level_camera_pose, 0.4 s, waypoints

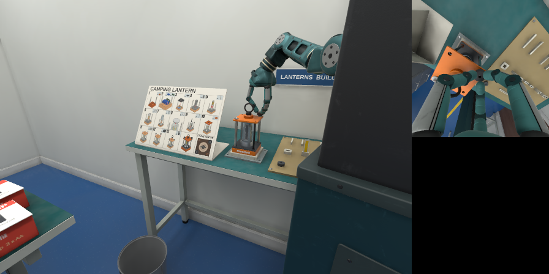R 216 188 798, 1 100 1, 93 -1 -36, 16, tips 0 -16 152, 13 8 152, -14 8 152. Base. Camera 370, -1 35 94, 100 2 0
R554547450501600501593499464016t500500500i500500500m500500500 B500500500

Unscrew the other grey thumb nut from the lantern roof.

R554546450500600500598500479018t500500501i503502502
